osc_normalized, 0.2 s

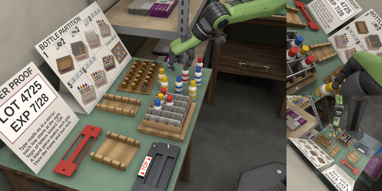R 439 -326 131, 0 -16 -99, 97 -22 3, 16, tips 15 25 124, 15 68 126, 6 43 74, -10 40 66. Base. Camera 808 456 688, -22 -75 -62, -95 31 -5

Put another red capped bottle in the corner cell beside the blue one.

[-0.095, -0.118, -0.022, 0.075, -0.003, -0.191, 0.68, 0.000, 0.000, 0.000, 0.000, 0.000, 0.000, 0.000, 0.000, 0.000, 0.000, 0.000, 0.000, 0.000, 0.000, 0.000]
